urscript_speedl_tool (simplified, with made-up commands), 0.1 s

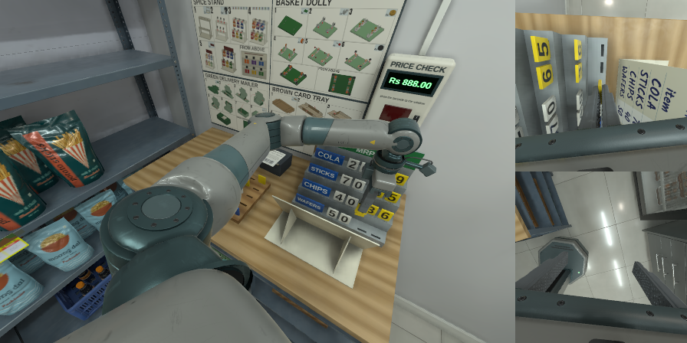R 550 290 -197, 0 100 0, 54 0 -84, 128. L 335 505 412, -1 100 0, -38 0 -92, 5. Base. Head 57 41. Camera 640, 0 65 76, 100 0 0

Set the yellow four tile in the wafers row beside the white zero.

right: speedl(in_tool([0.000, 0.000, 0.000, 0.00, 0.00, 0.00]), a=5)
right: rq_move(0)
left: speedl(in_tool([0.062, 0.010, 0.097, 0.00, 0.00, 0.32]), a=5)
left: rq_move(255)
set_base([0.000, 0.000, 0.00])
set_head([0.00, 0.00])
